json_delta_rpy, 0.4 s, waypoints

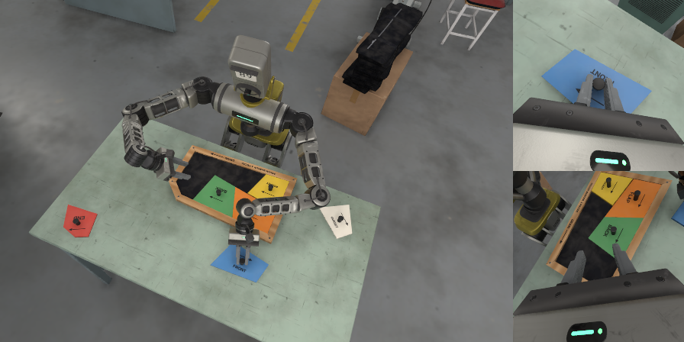R 409 -116 172, -44 57 -69, 80 61 0, 50. L 599 208 30, 65 24 -72, 34 -94 0, 21. Base. Camera 966 324 1293, -51 -15 -85, -38 92 7

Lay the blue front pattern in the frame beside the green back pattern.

{"right": {"position": {"x": -0.3, "y": -0.2, "z": 0.0}}, "left": {"position": {"x": -3.0, "y": -1.6, "z": 16.5}, "rotation": {"roll": 0.0, "pitch": 0.0, "yaw": -2.2}, "grip": 0.10}, "base": {"forward": -0.2, "left": 0.0, "turn_left": 0.0}}
